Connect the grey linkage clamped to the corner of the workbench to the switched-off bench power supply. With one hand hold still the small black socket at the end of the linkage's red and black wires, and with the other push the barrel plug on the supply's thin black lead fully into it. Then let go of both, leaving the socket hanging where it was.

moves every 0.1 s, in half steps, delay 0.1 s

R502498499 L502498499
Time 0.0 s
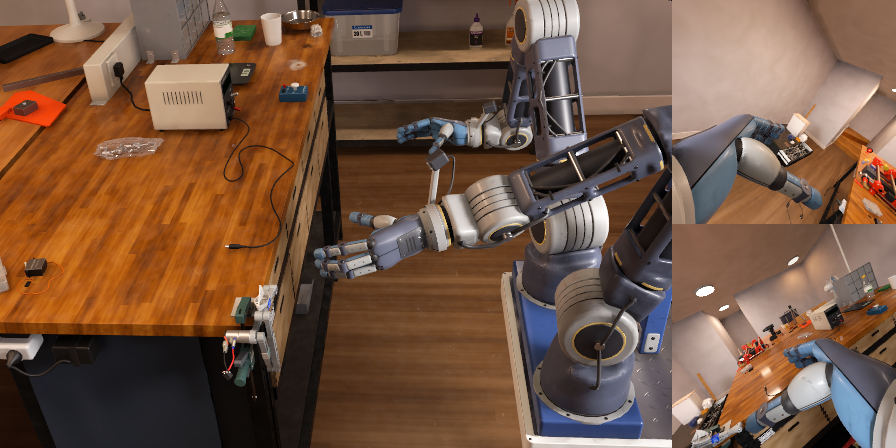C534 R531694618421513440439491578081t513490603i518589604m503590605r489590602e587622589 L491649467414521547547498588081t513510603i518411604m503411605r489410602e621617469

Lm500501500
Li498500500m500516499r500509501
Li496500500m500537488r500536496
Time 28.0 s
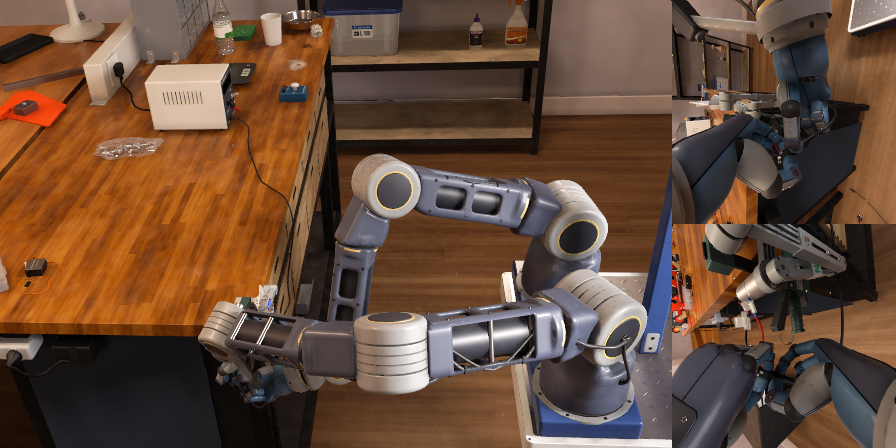C534 R435754502405486472474586545003t516526590i518545592m505538552r492536547e510668531 L433752506452588500461479410001t515473590i516457592m505462553r491464546e507680442

hold
Li503515488
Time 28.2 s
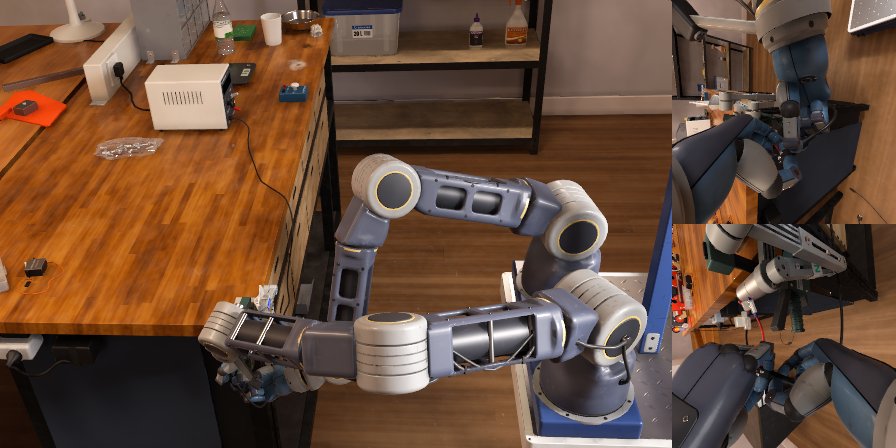C534 R435754502405486472475586545003t516526590i516545592m505538553r492536547e510668531 L432752506452588500461479410001t515473590i516458592m505462553r491464546e507680442

hold
hold
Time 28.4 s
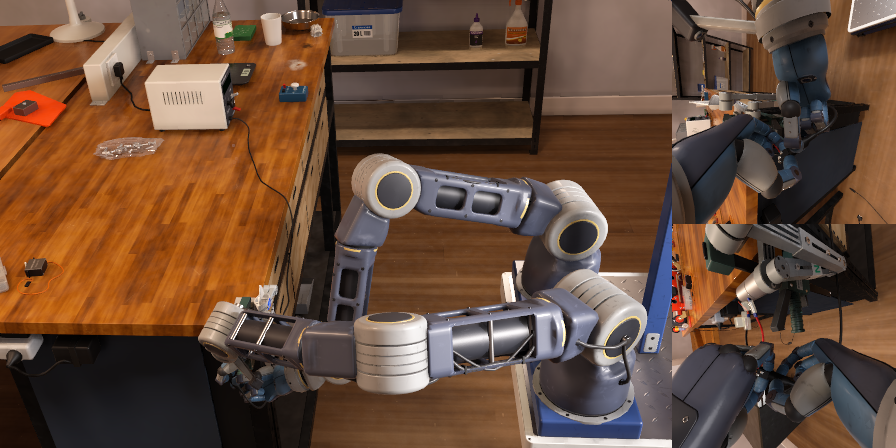C534 R435754502405486472475586545003t515526590i517545592m505538553r492536547e510668531 L432752506452588500461479410001t515473590i516458592m505462553r491464546e507680442

hold
Rt500504498 Lt502487494i503514490
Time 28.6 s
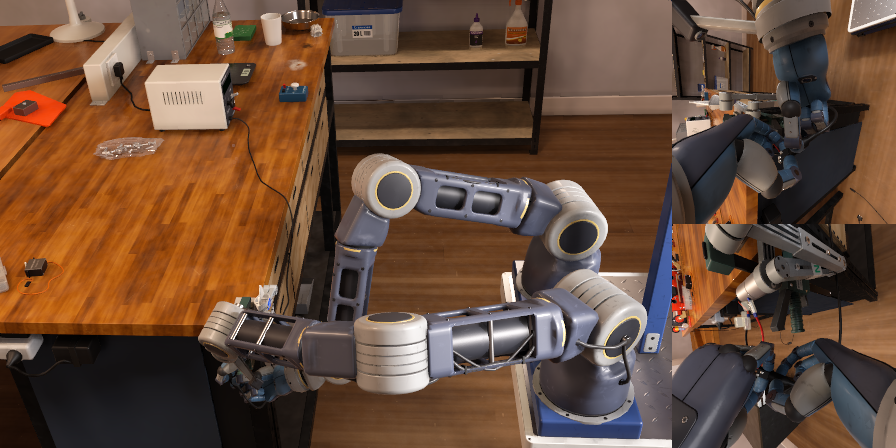C534 R435754502405486472475586545003t515526590i517545592m505538553r492536547e510668531 L432752506452588500461479410001t515473590i516458592m505462553r491464546e507680442

Rt500502499i500497498 Lt501494498i501507496
Rt500499500i500501500 Lt500501500i500500501
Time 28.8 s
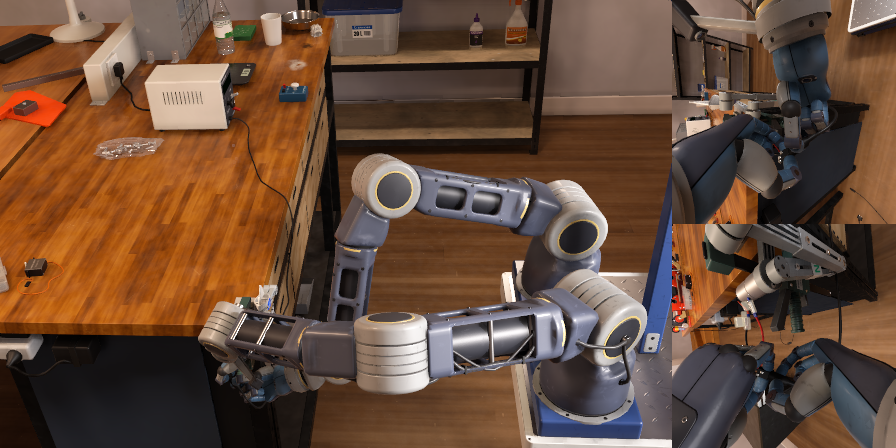C534 R435754502405486472475586545003t515526591i517545593m505538553r492536547e510668531 L432752506452588500461479410001t515473590i516457592m505462553r491464546e507680442

Rt500497500i500503500 Lt500503499i500498500
Rt500495500i500504500 Lt500505500i500496499
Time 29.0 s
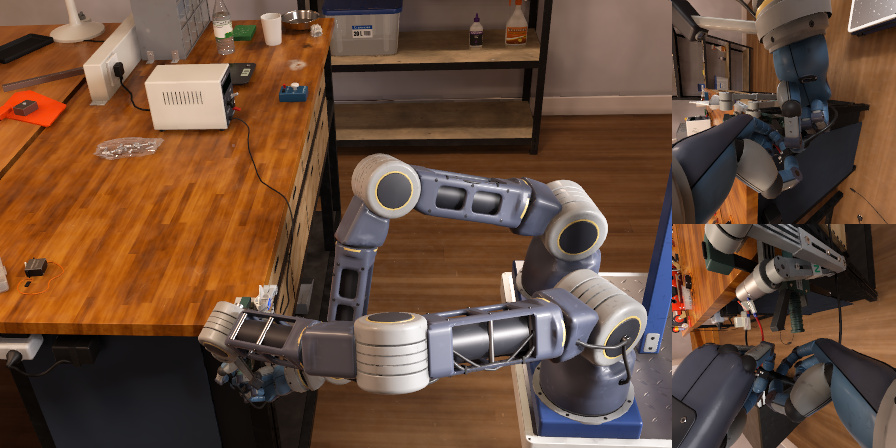C534 R435754502405486472475586545006t515524591i517547593m505538553r492536547e510668531 L432752506452588500461479410004t515476590i516456593m505462553r491464546e507680442

Rt499489500i500516499m500499503r500499503 Lt499512499i498483498m500501503r500501503
Rt499493500i498515499m500500505r500498506 Lt498512501i497481499m500500505r500502505
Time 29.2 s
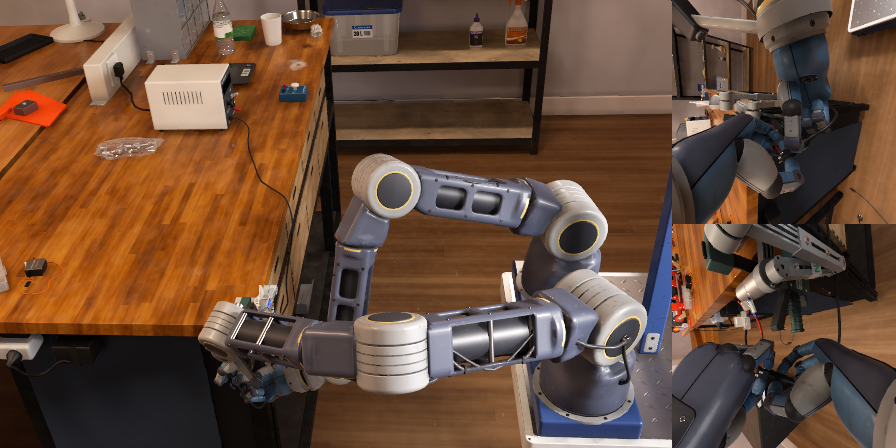C534 R435754501405486472475586545012t515520591i517552593m505537554r492536548e510668531 L432752506452588500461479410011t514480590i516450592m505463554r491464547e507680442

Rt499498500i498510499m500500505r500498507 Lt499504500i498488499m500500505r500502506
Ri497502500m500500505r500499507 Lt500498501i499497500m500500505r500501505
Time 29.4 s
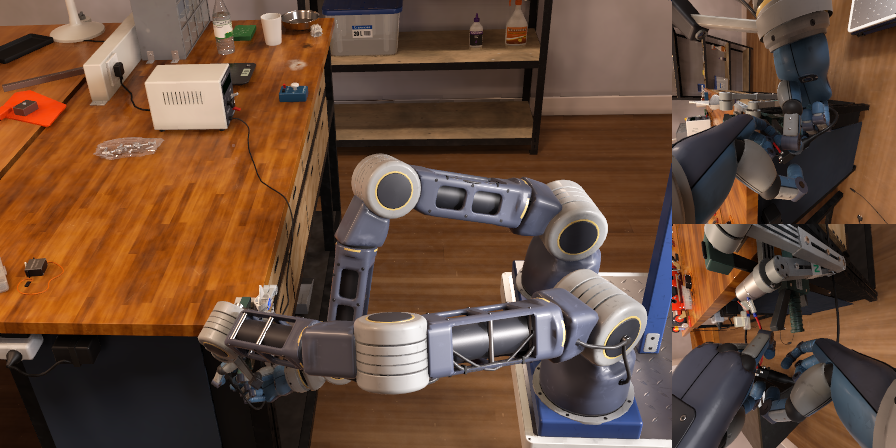C534 R435754501405486472475586545020t514517591i516561592m505537558r492534552e510668531 L432752506452588500461479410023t513486590i514438591m505463557r491466551e507680442

R508496506i498499500m500499504r500500506 L506490500t501496500m500500504r500501504
R519496513r500500505 L513480500m500500503
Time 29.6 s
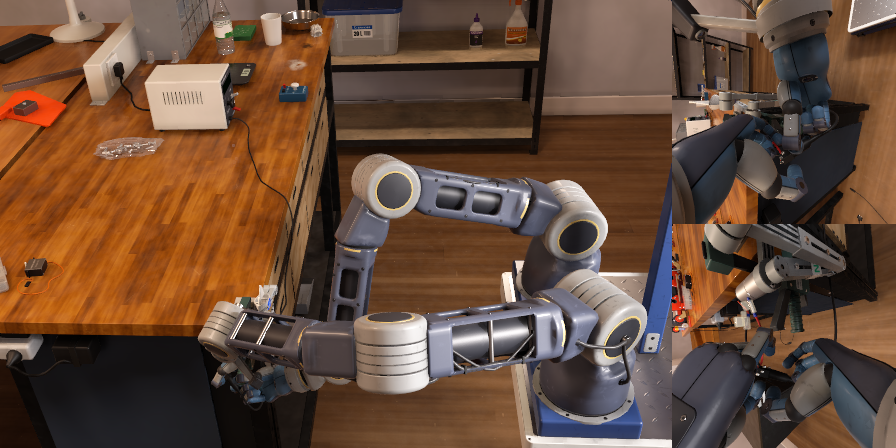C534 R436754502405486472474586545018t514518591i514561592m505537561r492534557e510668531 L433751506452588500461479410019t514483591i514439592m505463561r491466554e507679442

R531496518r500500502 L519466500m500500502
R538496520m500500501r500500498 L525458500
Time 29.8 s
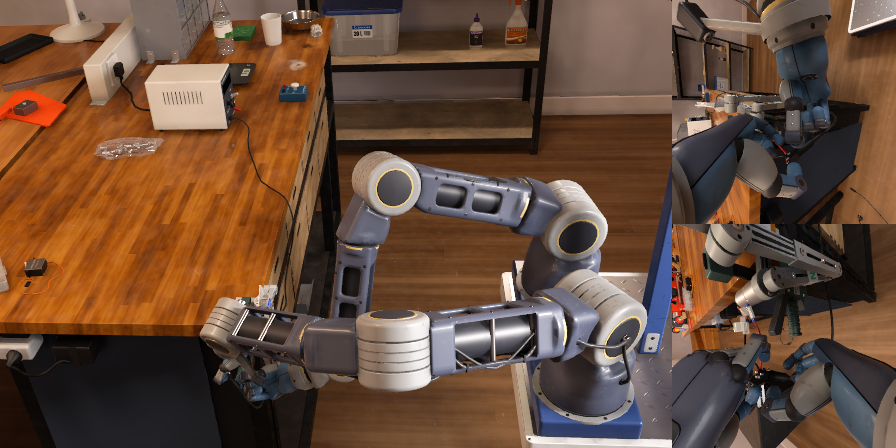C534 R438754504405486472475586545018t514518591i514561592m505536562r492534559e511666532 L434748506452588500461479410019t514482590i514439592m505463562r491467555e508676441

R546498521r500500497 L529450499
R557502522 L532444501
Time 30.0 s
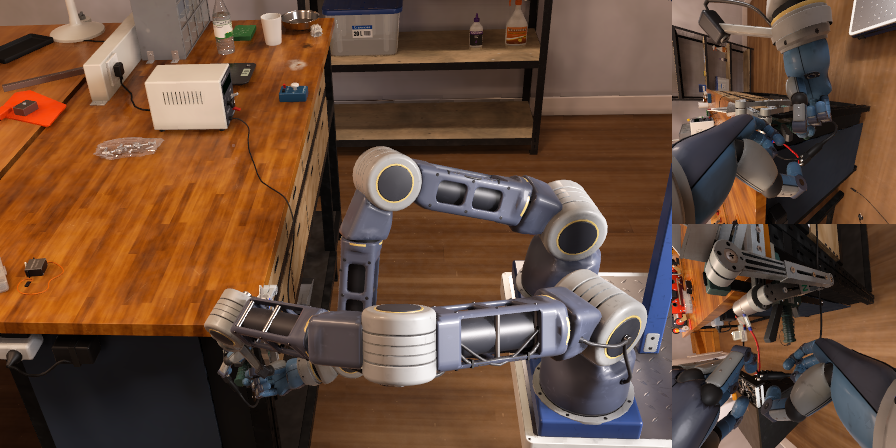C534 R445754507405486472475586545018t514518591i514561592m505536562r492534556e511665534 L438742506452588500461479410019t514482590i514439592m505463562r491467555e511672439

R560504519e504490501 L532442501
R558504517 L532444501
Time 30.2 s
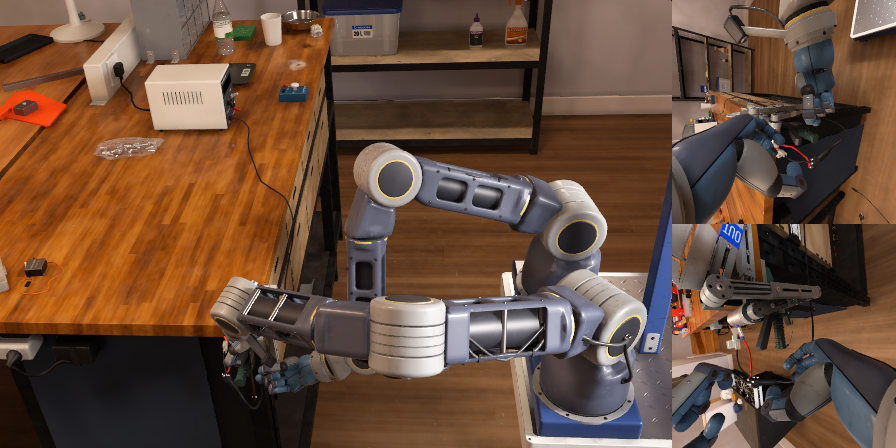C534 R449754508405486472475586544018t514518591i514561592m505536562r492534556e512664534 L441737506452588500461479410019t514482590i514439592m505463562r491467555e513667438

R553506515 L529448499
R546506513 L525456500
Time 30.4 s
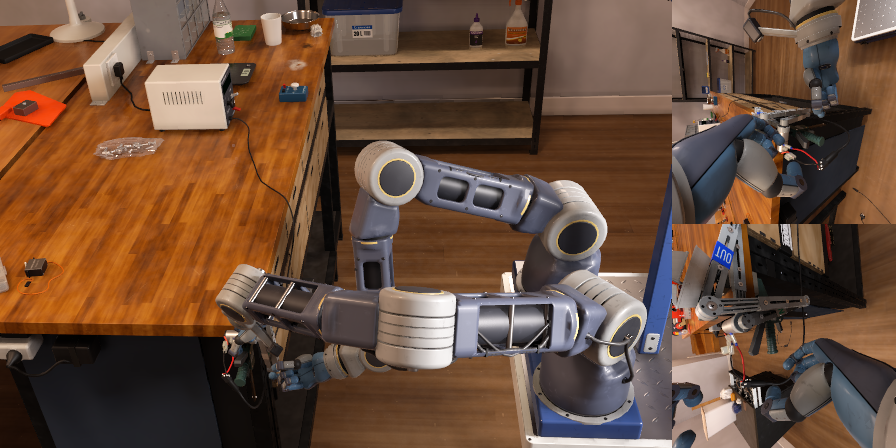C534 R456755510405486472475586544018t514518591i514561592m505536562r492534556e512664534 L444730506452588500461479410019t514482590i514439592m505463562r491467555e516663437

R530502507 L517470501
R513500502
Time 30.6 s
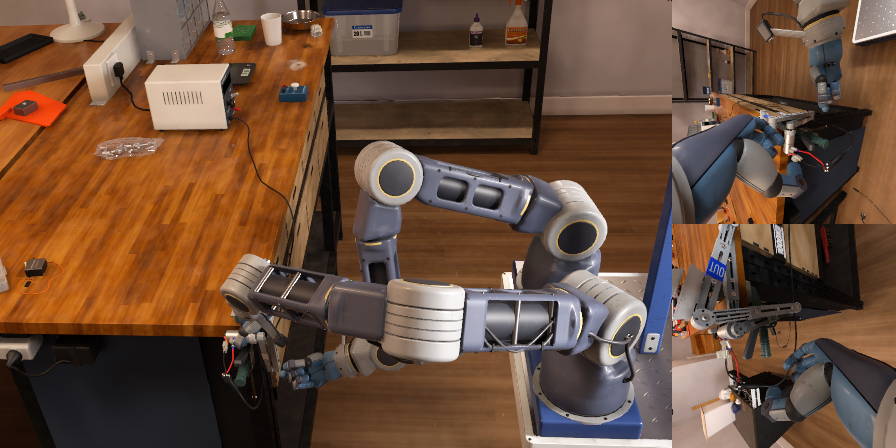C534 R459755511405486472474586545018t514518591i514561592m505536562r492534556e512664534 L446728506452588500461479410019t514482590i514439592m505463562r491467555e518660436

R504498501
hold
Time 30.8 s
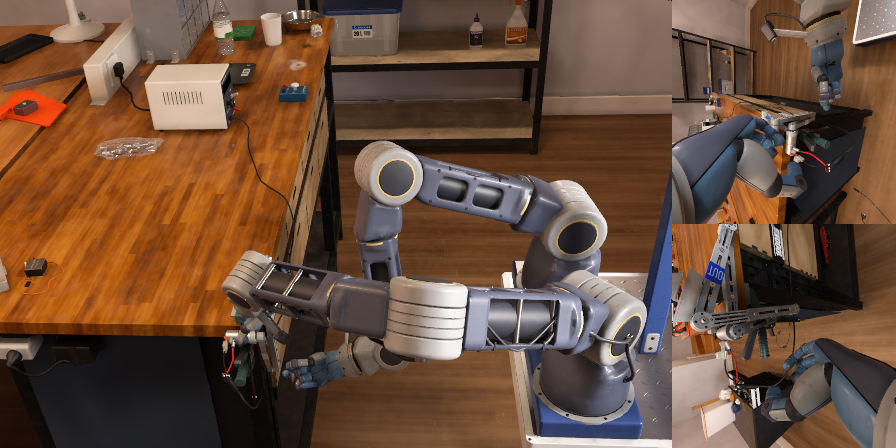C534 R459755511405486472475586545018t514518591i514561592m505536562r492534556e512664534 L446728506452588500461479410019t514482590i514439592m505463562r491467555e518660436

hold
hold
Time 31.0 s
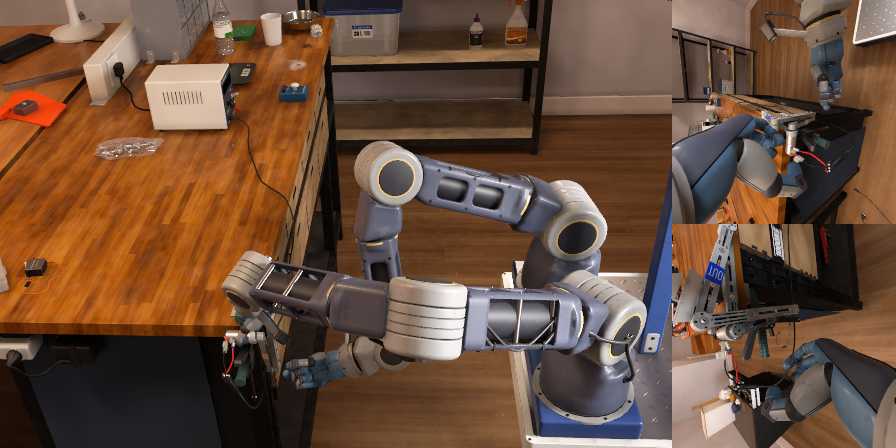C534 R459755511405486472475586545018t514518591i514561592m505536562r492534556e512664534 L446728506452588500461479410019t514482590i514439592m505463562r491467555e518660436

hold
hold
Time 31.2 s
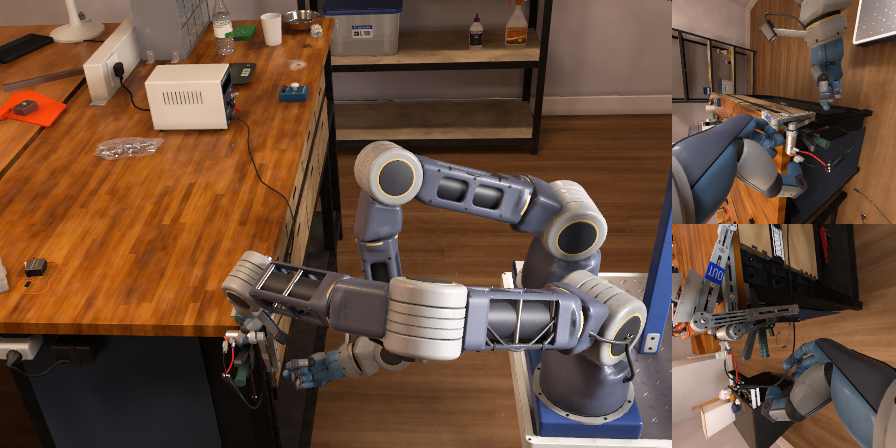C534 R459755511405486472475586545018t514518591i514561592m505536562r492534556e512664534 L446728506452588500461479410019t514482590i514439592m505463562r491467555e518660436

hold
hold
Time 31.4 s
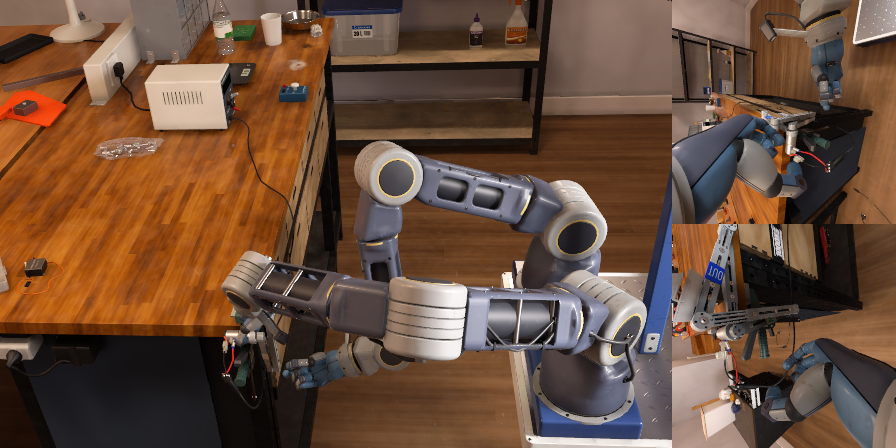C534 R459755511405486472475586545018t514518591i514561592m505536562r492534556e512664534 L446728506452588500461479410019t514482590i514439592m505463562r491467555e518660436

hold
hold
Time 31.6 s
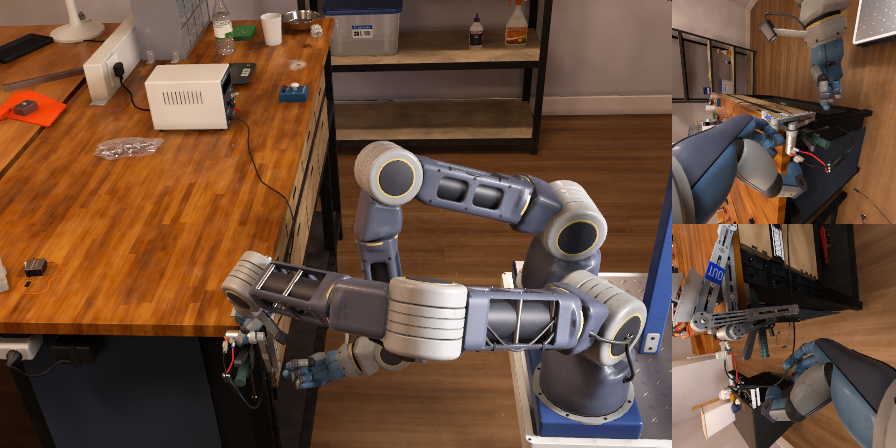C534 R459755511405486472475586545018t514518591i514561592m505536562r492534556e512664534 L446728506452588500461479410019t514482590i514439592m505463562r491467555e518660436

hold
hold
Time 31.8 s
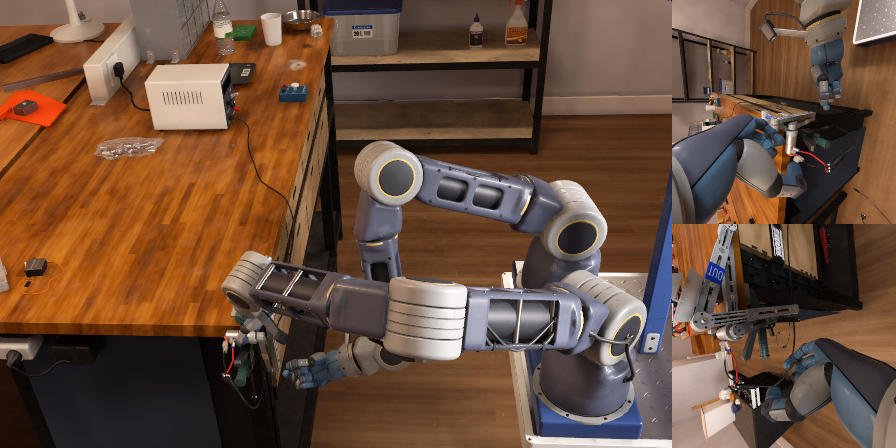C534 R459755511405486472475586545018t514518591i514561592m505536562r492534556e512664534 L446728506452588500461479410019t514482590i514439592m505463562r491467555e518660436

done
